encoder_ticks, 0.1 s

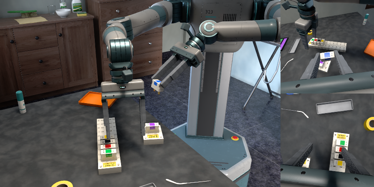R joints 87 31 -80 49 -97 80 2, 852 -350 96, 24 8 -97, 26 -97 -1, 98. L joints 94 6 -94 98 -131 48 -122, 652 -259 194, 49 -66 -57, -80 -60 0, 47. Torso joints 604. Camera 1624 -193 614, -89 -13 -44, -13 99 -1
3039,2403,1140,2600,940,2956,2067,98,3113,2113,983,3161,554,2589,659,47,604

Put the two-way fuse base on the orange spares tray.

3064,2330,1099,2582,984,3176,2153,98,3113,2112,984,3161,554,2589,659,37,604
